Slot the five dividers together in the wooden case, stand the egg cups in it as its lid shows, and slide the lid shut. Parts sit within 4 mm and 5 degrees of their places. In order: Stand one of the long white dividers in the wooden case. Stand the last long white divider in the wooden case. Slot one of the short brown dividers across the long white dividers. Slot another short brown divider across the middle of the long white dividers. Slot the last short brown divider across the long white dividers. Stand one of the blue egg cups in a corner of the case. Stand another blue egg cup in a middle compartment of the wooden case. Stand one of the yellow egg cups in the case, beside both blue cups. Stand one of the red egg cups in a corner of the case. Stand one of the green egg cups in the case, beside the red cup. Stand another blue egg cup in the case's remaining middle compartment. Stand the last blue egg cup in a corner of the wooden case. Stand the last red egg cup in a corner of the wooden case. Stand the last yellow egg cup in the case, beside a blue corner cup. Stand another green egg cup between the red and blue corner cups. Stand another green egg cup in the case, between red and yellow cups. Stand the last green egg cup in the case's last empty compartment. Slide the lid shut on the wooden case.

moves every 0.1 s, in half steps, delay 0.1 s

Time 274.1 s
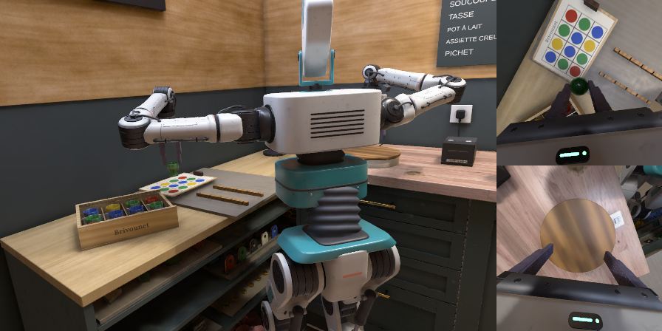C514 R629559604500600500403500474128e683511555 L421569561498598518599500511045e421525477

L460502398500484500500
L461502400500484500500
L461504400497484500500
L460504401497484500500e545502432
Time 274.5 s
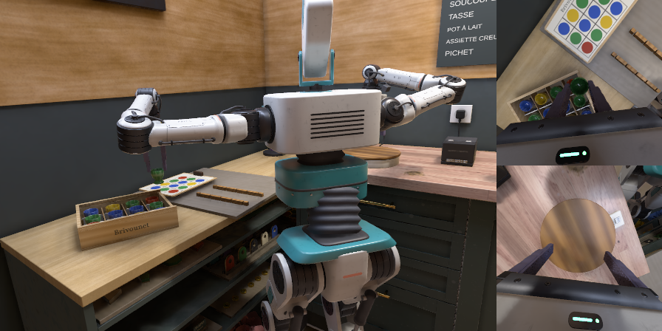C514 R629559604500600500403500474128e683511555 L412569539496598518597500523045e429523456

L458504400498484501500e550506432
L460504398500484500500e553502438
L461504400500482500500e549504449
L460506401498480501500
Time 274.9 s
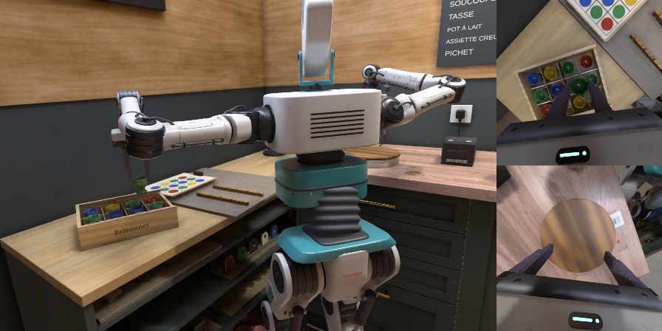C514 R629559604500600500403500474128e683511555 L403570516494598517594500535045e440524440

L463508408498482501500
L470510423499488498500
L476516442497492500500
L482522460498496501500
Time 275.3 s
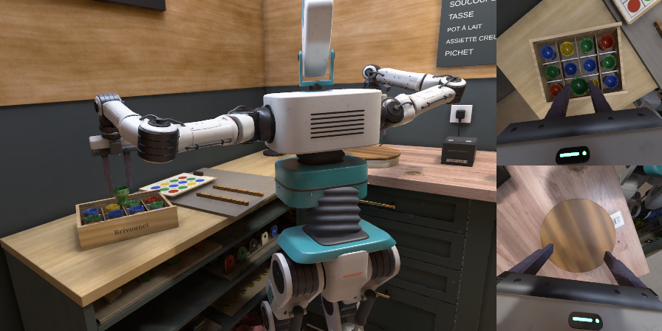C514 R629559603500600500403500474128e683511555 L395572496493598516588499547045e450524432

L491518476e511512491
L498508491
L500504500
hold
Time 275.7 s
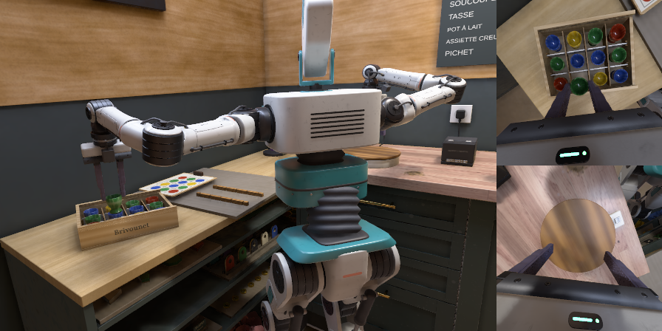C514 R629559604500600500403500474128e683511555 L393576490492598516588500548045e452526430

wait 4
L501498502
hold
hold
L500504500
